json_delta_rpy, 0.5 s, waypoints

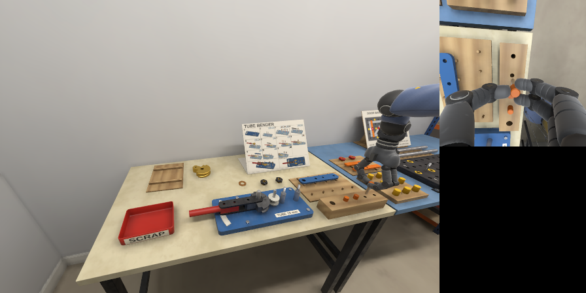R 853 -457 120, -6 -2 -100, -89 -45 6, 5, tips 0 -15 158, 15 12 160, -15 13 160. Base. Camera 146 17 585, 86 24 -44, 26 -97 -1

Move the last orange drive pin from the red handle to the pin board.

{"arm": {"position": {"x": 3.3, "y": -4.6, "z": -8.8}, "rotation": {"roll": -0.5, "pitch": -0.4, "yaw": 0.0}, "grip": 0.00, "thumb": {"thumb_x": 0.0, "thumb_y": 3.5, "thumb_z": -1.3}, "index": {"index_x": 0.0, "index_y": -2.5, "index_z": -1.3}, "middle": {"middle_x": 0.0, "middle_y": -5.0, "middle_z": -2.0}}, "base": {"forward": 0.1, "left": 0.0, "turn_left": 0.0}}
